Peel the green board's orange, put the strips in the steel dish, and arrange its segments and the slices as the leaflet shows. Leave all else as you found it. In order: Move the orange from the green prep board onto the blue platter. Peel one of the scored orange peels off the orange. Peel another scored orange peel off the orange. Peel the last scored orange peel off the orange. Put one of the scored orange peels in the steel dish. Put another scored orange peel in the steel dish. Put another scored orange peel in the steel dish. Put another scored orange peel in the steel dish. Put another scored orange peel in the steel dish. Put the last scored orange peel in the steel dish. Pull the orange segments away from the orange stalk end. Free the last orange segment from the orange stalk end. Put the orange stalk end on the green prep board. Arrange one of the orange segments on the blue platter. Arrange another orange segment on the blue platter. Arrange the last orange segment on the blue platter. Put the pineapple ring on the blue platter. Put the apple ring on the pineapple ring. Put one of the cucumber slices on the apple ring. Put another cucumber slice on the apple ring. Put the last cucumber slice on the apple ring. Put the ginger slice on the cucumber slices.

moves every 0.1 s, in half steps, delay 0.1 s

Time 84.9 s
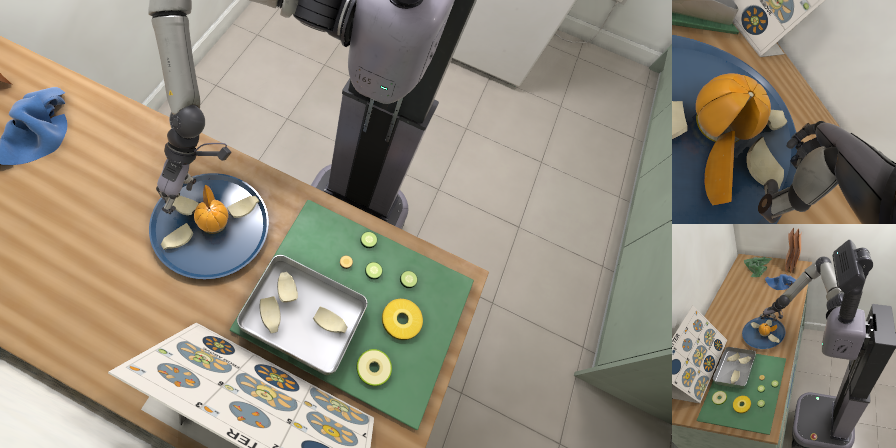C564 R435744374500600500454500411031t512509591i513570592m505536562r492534555e440653453

R502536499
R500534500
R500532500
R503530501
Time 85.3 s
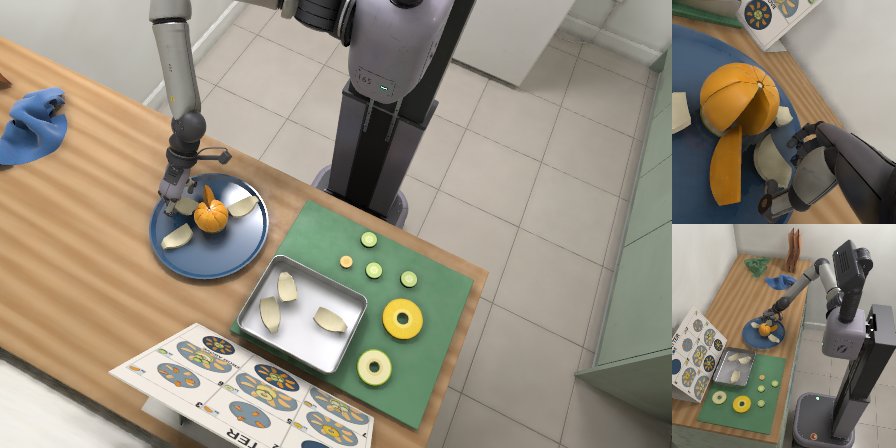C564 R435749374500600500454500411031t512509591i513570592m505536562r492534555e439655451

hold
R503512501
hold
hold
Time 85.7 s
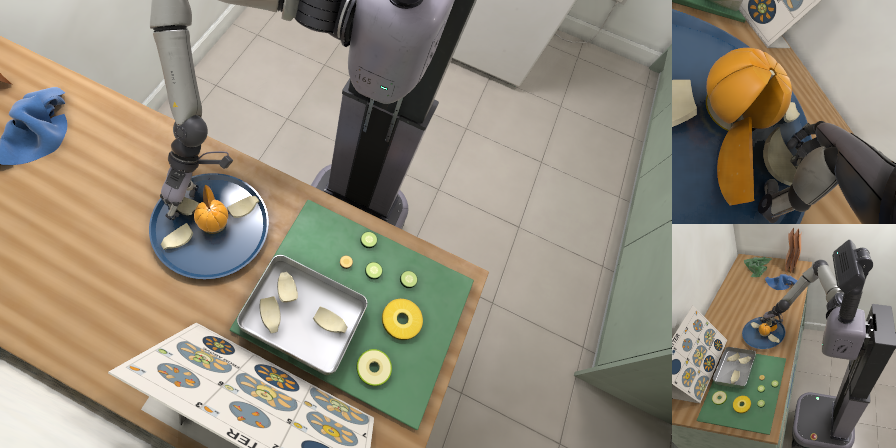C564 R435753374500600500454500411031t512509591i513570592m505536562r492534555e439658450

hold
Rt501503500i501496500
Rt501505500i501495500
R502500499
Rt501505500i501495500
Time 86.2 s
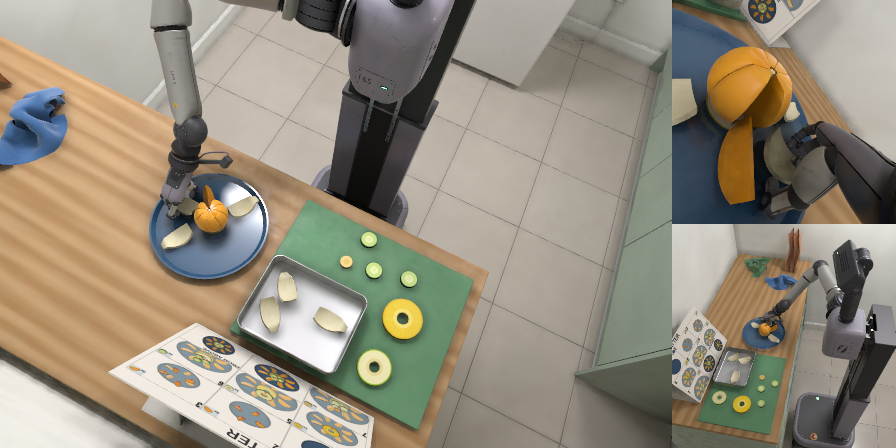C564 R435753374500600500454500411027t513512591i513566592m505536562r492534555e439658450

Ri500495500
Rt500499500i500499500
Rt500502499i500497499
Rt500503499m500500498r500500498
R502496499t500505499i500496499
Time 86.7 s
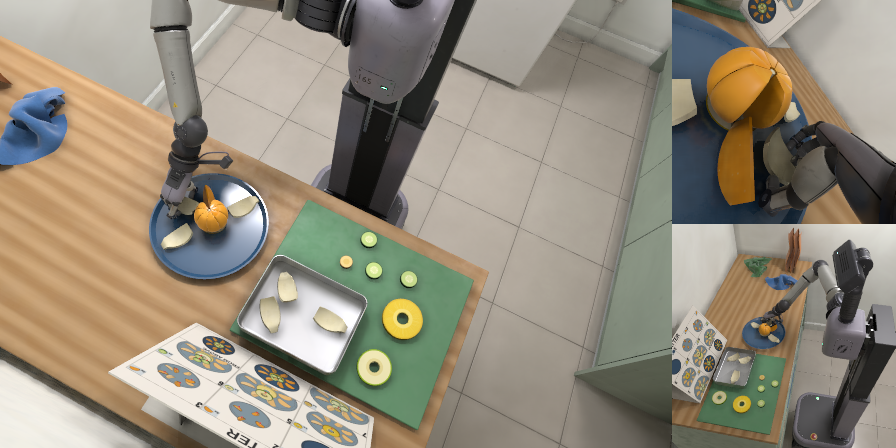C564 R435753374500600500454500411024t513514591i513564591m505536562r492534555e439658450

R502474499m500500497r500500497
R502450499
R502428499i500496499m500500498r500500498
R502416499i501496499
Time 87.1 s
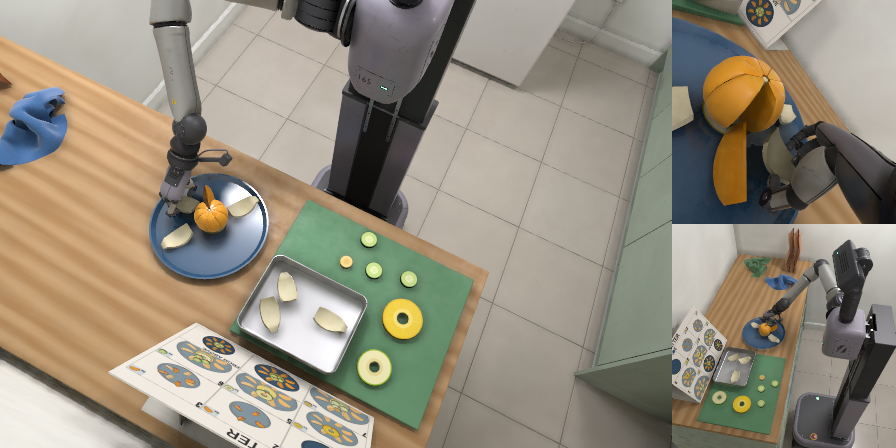C564 R435749374500600500454500411022t513515590i513563591m505536559r492534552e439656451

R506410498e512448530
R510406492
R526406477
R546410460
